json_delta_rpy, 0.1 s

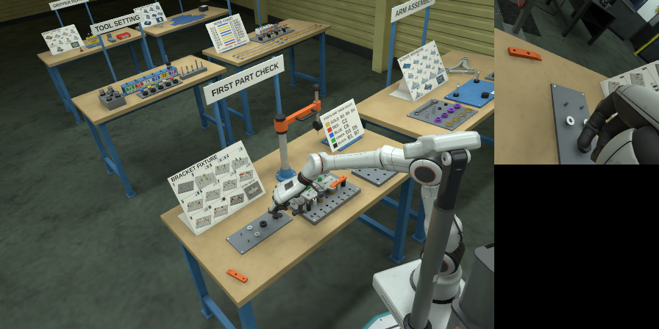R 476 425 107, 10 1 -99, 18 98 3, 22, tips 24 36 155, 24 97 156, 9 62 105, -14 57 94, -30 56 85. Base. Camera -630 732 1211, 81 -13 -57, -25 -96 -14

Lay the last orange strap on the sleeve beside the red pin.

{"arm": {"position": {"x": -10.9, "y": 20.6, "z": 0.3}, "rotation": {"roll": -0.1, "pitch": -0.3, "yaw": 3.9}}}
